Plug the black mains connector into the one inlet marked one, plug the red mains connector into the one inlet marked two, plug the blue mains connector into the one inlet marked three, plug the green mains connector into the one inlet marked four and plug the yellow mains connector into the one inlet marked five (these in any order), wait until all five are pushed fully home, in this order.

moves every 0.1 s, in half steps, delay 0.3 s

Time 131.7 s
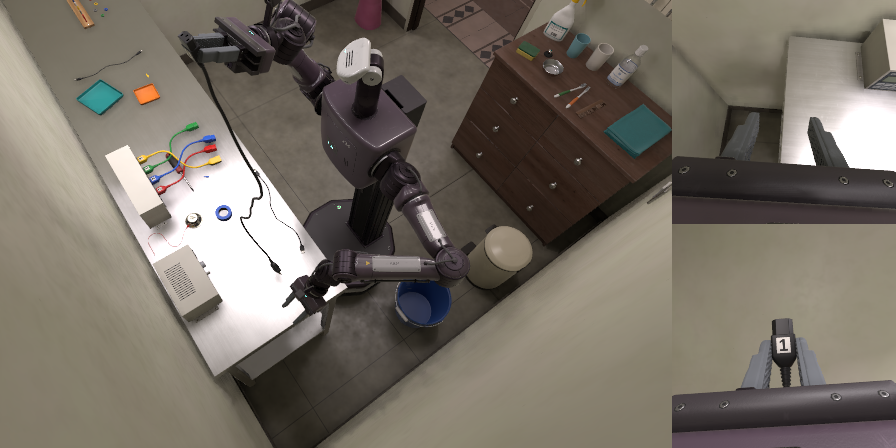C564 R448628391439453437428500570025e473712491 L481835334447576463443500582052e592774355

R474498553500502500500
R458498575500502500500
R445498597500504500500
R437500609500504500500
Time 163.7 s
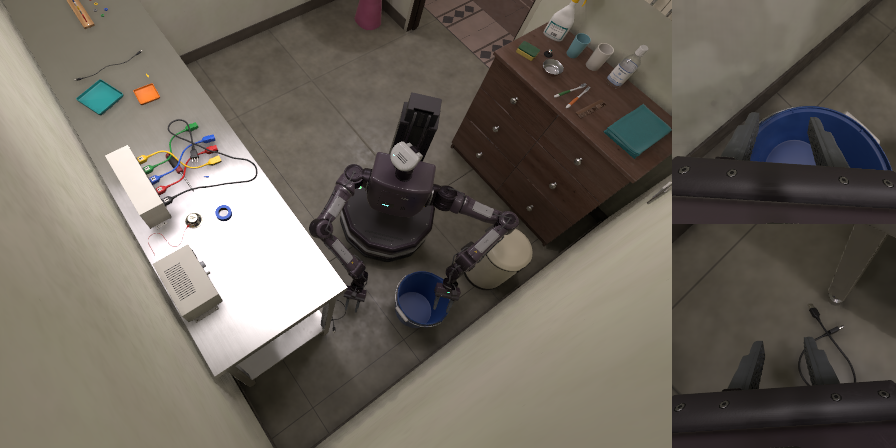C564 R551999393485577438403500524042e508963465 L654999380485576437403500523052e723946469

R499508502 Le498506499
hold
hold
R500500500
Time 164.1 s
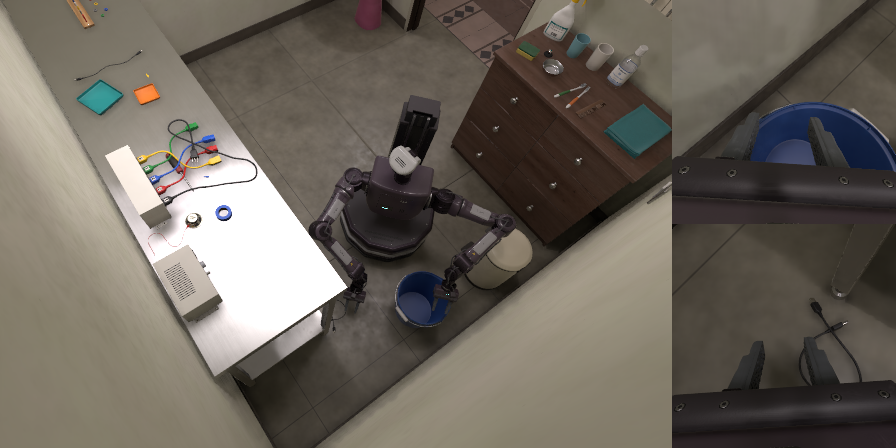C564 R551999393485577438403500524042e507968465 L654999380485576437403500523052e723950469

hold
R500500500500500500497
R491506495500498500500
R480514486500496500500
R468522479500494500500
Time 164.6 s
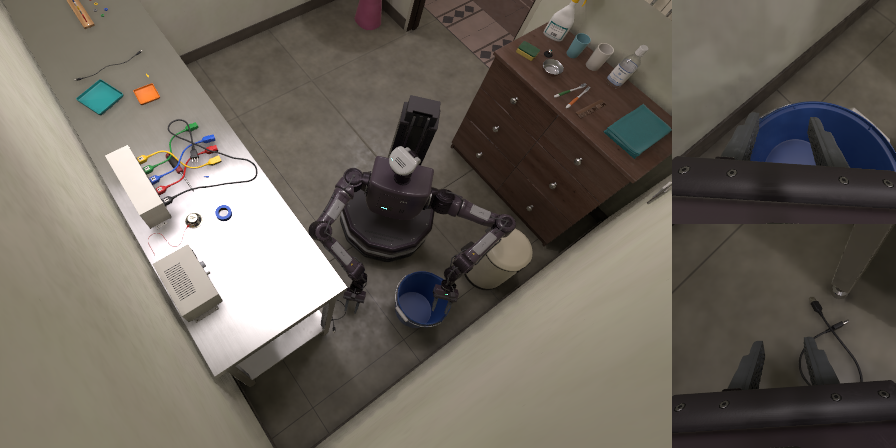C564 R551999393485577438403500524042e507968465 L654999380485576437403500523052e723950469

R458530473500490500500e487518513
R453534469500490500497e487528515
R452534467498490499496e489534517
R454532467498490499500e493530515
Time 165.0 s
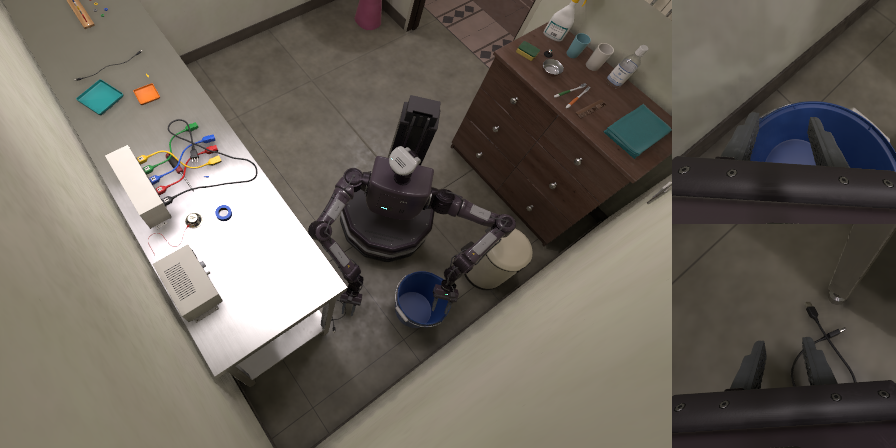C564 R545999389488577437402500519039e506969466 L654999380485576437403500523052e723950469

R455532470500490500500
R467524477499492502500
R479516488
R490506494498498499500e501514506
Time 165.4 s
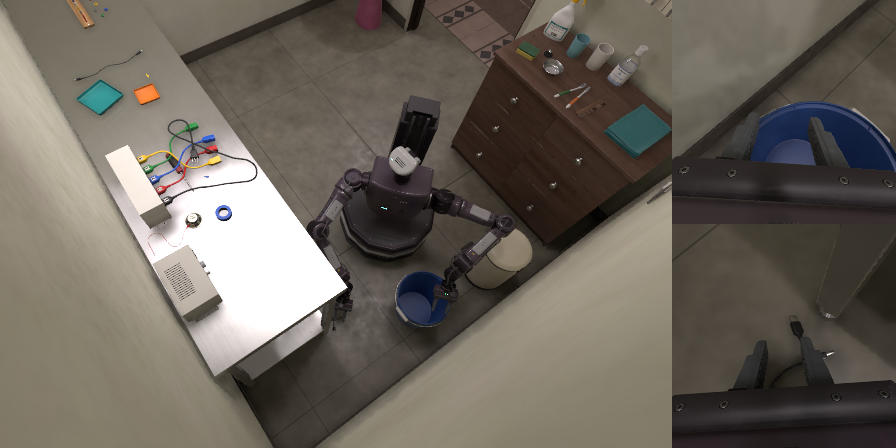C564 R534999381492577437401500512035e505975468 L654999380485576437403500523052e723950469

hold
hold
hold
hold
